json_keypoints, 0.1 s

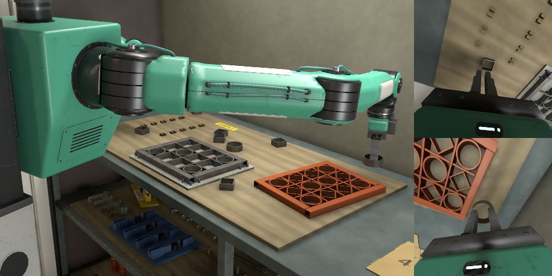R 683 -573 939, -1 0 -100, 97 24 -1, 24. L 618 239 965, 1 0 -100, -2 -100 0, 9. Base. Camera -596 -895 1422, 78 54 -33, 57 -82 1
{"right": {"points": [683.6, -573.3, 1059.0, 661.3, -578.5, 939.1, 704.3, -567.9, 938.9]}, "left": {"points": [616.7, 238.9, 1084.9, 617.4, 224.6, 964.8, 618.0, 253.7, 964.9]}, "base": [0.0, 0.0, 0.000]}

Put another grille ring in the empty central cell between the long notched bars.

{"right": {"points": [663.6, -528.7, 1065.7, 639.5, -533.9, 945.9, 685.5, -522.6, 945.5]}, "left": {"points": [616.9, 238.8, 1084.8, 617.6, 224.4, 964.7, 618.2, 253.9, 964.8]}}
